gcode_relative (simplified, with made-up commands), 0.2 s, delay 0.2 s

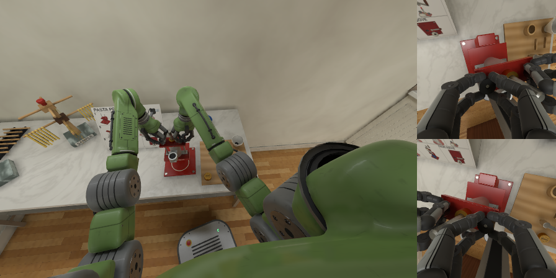R 544 -42 277, 7 23 -97, -1 -97 -23, 3, tips 19 -10 145, 18 9 144, -18 9 144, -18 -11 145. L 570 59 277, -6 -22 -97, -44 -87 23, 4, tips 20 11 145, 18 -9 144, -18 -9 142, -18 10 145. Base. Camera 102 -24 843, 56 -20 -81, -34 -94 0

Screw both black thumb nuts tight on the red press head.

T1 G91 G1 X0.0 Y0.2 Z4.1 A1.2 B-0.1 C0.1 S0.0
T1 M100 (thumb) 0.4 -4.9 2.4
T1 M100 (index) 0.0 9.2 4.5
T1 M100 (middle) 0.0 5.5 1.7
T1 M100 (ring) 0.0 -5.5 2.5
T2 G91 G1 X0.4 Y0.4 Z4.1 A-1.3 B0.5 C0.2 S0.0
T2 M100 (thumb) 1.4 3.7 1.7
T2 M100 (index) -1.0 -7.0 3.0
T2 M100 (middle) -1.0 -6.1 2.0
T2 M100 (ring) -1.0 8.9 4.9
